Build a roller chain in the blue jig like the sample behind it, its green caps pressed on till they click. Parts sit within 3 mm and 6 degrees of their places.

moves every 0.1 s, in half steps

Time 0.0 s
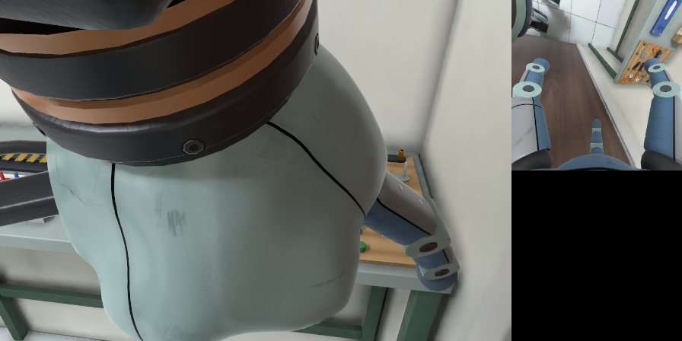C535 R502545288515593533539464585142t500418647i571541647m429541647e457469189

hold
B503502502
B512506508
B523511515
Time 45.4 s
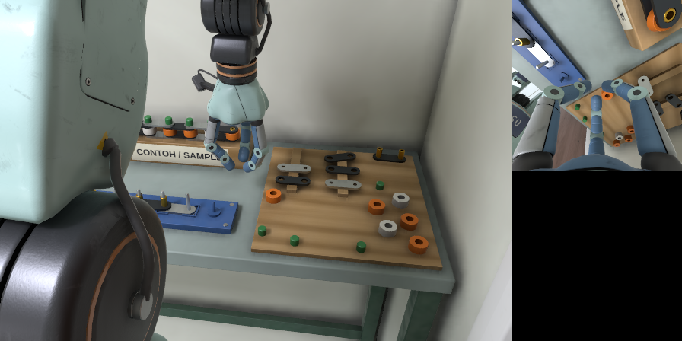C535 R497601406501600503596498529018t500483647i515509647m485508646e480474348

R593504530503498492500
R595502531503500492500
R594502532503500494500
R591504531503500494500
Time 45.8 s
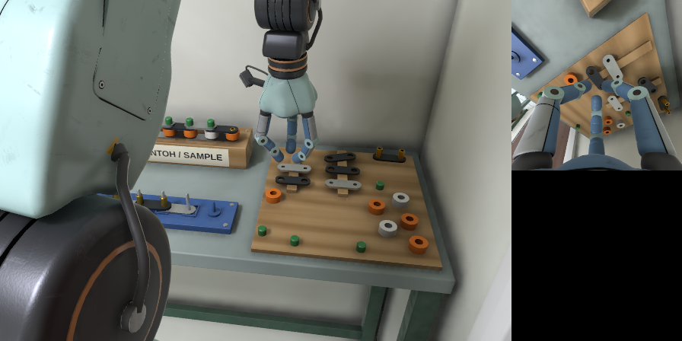C535 R518602412505600504595494530018t500483647i515509647m485508646e488479353

R593504530503500492500
R593504530503500492500
R593506530503500494500
R593506530503498494500
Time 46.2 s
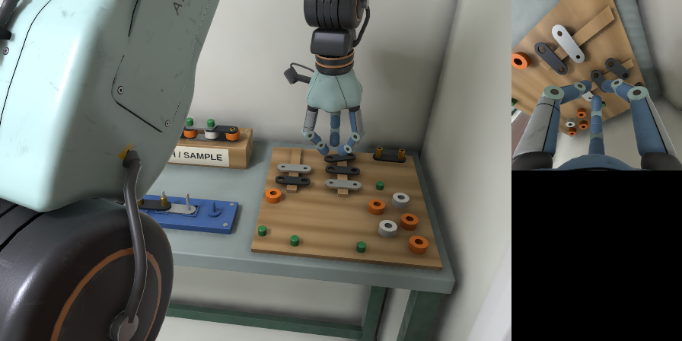C535 R538603419510599506595489530019t500483647i515509647m485508646e497486357

R595508531503498492500
R593508530503500492500
R593510530503500492500
R586514530503500494500
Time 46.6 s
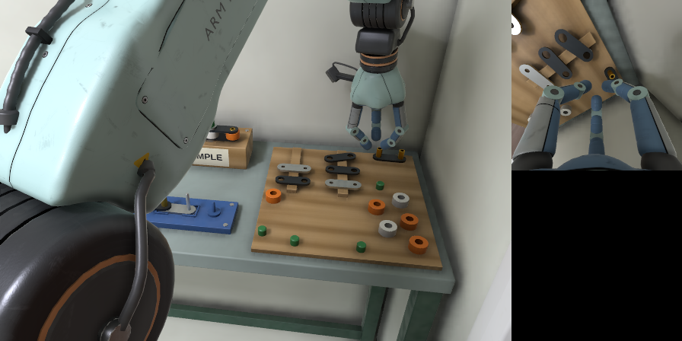C535 R559604426515599507594484530019t500483647i515509647m485508646e507496361

R577516527503500494500
R554516517503500494500
R527514508
R511508503
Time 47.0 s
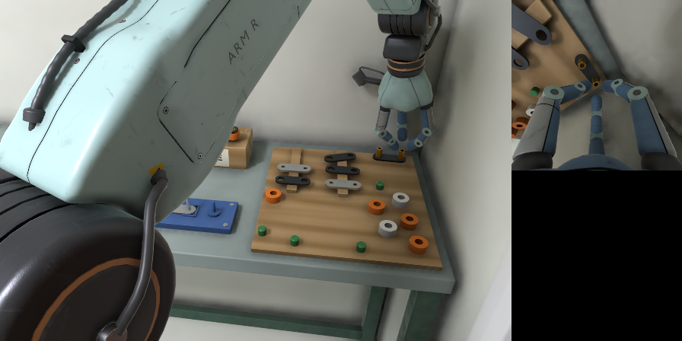C535 R572608430518598509593480530019t500483647i515509647m485508646e513505364

hold
hold
hold
R498514501500498500500
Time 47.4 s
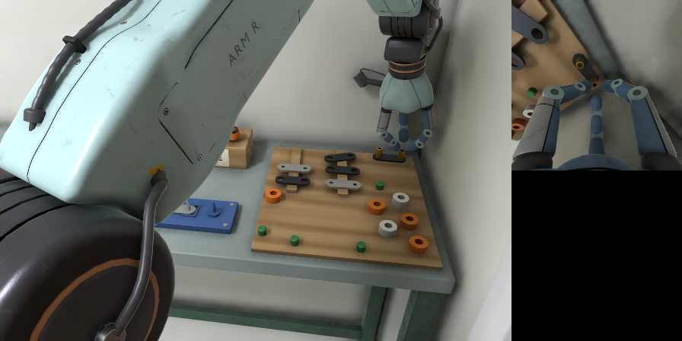C535 R572608430518598509593480530019t500483647i515509647m485508646e513505364

R498528501t500506500i495497500m504498501
R498526501
R500516500t500506500i495497500m504498500
R500508500t500506500i495497500m505497500
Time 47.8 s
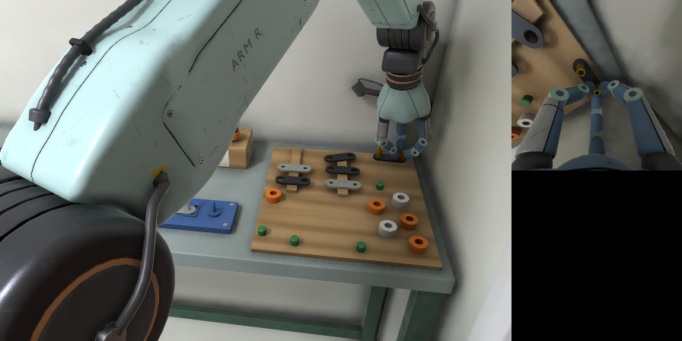C535 R572613430518598509593480531009t500489647i510507647m488507647e514508365

Rt500502500i497498500m503498500
Rt500506497i492495495m509495495
Rt500511493i484491489m516491489
Rt500516490i479488484m521488484
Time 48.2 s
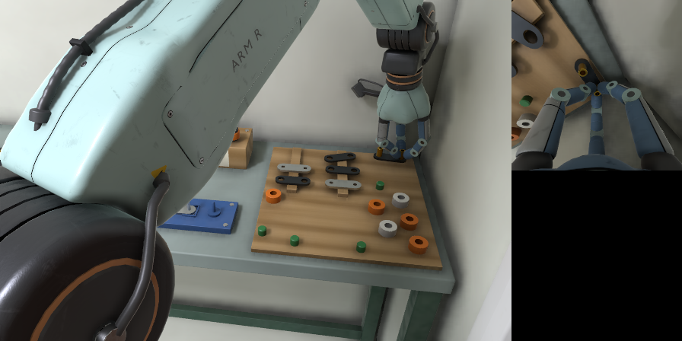C535 R572613430518598509593480531005t500491646i509505646m489506647e514508365

R500498500t500515491i480489486m521488485
R494484497t500514492i481490487
R485468492m520488486
R458456481
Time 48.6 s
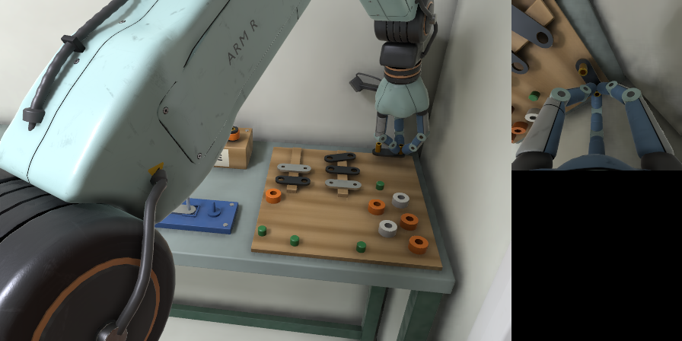C535 R569609429518598510593480531004t500491646i508504646m489506647e513505364

R432454470500498500500
R418460464
R414470461
R413478460
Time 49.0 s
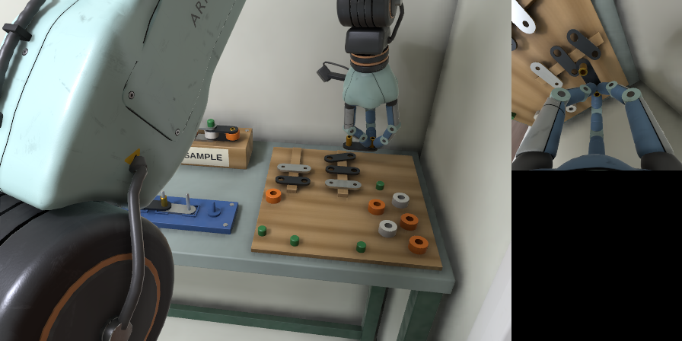C535 R551601421518598510593479531004t500491646i508504646m489506647e502489358

R412484462498498501500i481491487
R412486462
R412488461
R411492459
